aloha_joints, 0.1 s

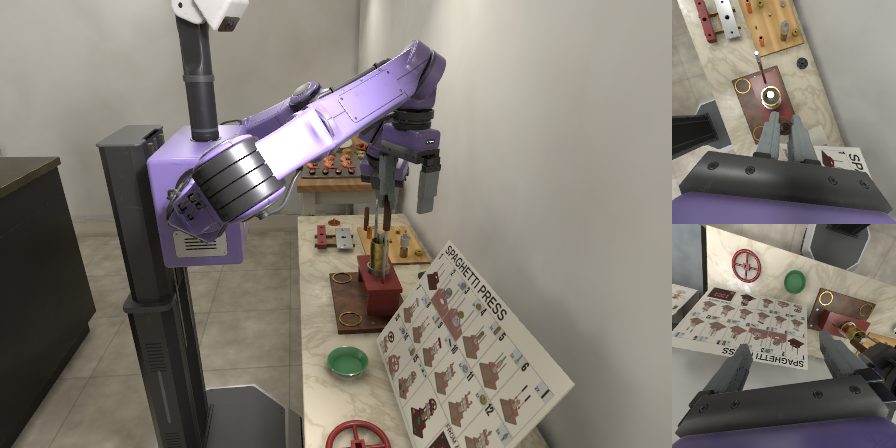R joints 148 59 61 99 -8 -137 65, 438 -312 412, 0 0 -100, -41 91 0, 94. L joints 121 -17 79 62 -24 -133 0, 463 -105 321, 23 37 -90, 85 -52 0, 17. Torso joints 715. Base. Camera 229 -991 673, 12 90 -41, 99 -12 1
[2.117, -0.293, 1.373, 1.076, -0.426, -2.320, 0.002, 0.18, 2.580, 1.036, 1.058, 1.736, -0.132, -2.392, 1.138, 1.00, 0.715, 0.000, 0.000, 0.000]

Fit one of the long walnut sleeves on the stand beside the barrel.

[2.022, -0.274, 1.366, 1.150, -0.550, -2.246, 0.022, 0.00, 2.581, 1.035, 1.057, 1.735, -0.131, -2.393, 1.139, 1.00, 0.715, 0.000, 0.000, 0.000]
